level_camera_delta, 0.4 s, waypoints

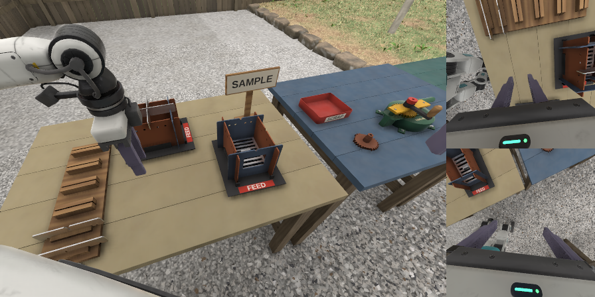R 360 185 160, 0 100 0, 97 0 -26, 128. L -205 369 288, 0 100 1, -28 -1 96, 40. Head 15 48. Camera 1354, 0 74 67, 100 0 0

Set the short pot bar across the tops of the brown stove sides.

R500500500500500500500 L369506437499498501500
